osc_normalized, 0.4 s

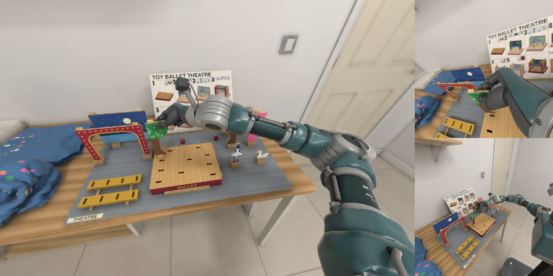R 574 5 217, 17 82 -55, 98 -18 2, 2, tips 15 36 124, 24 52 126, 6 54 125, -10 43 56, -22 42 51. Base. Head -17 40. Camera 135 -28 500, 74 -22 -64, -29 -96 0

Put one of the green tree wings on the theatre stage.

[-0.001, -0.002, -0.021, 0.013, 0.034, -0.088, 1.00, 0.000, 0.000, 0.000, 0.000, 0.000, 0.000, 0.000, 0.000, 0.000, 0.000, 0.000, 0.000, 0.000, 0.000, 0.000, 0.000, 0.000, 0.000, 0.000, 0.000]
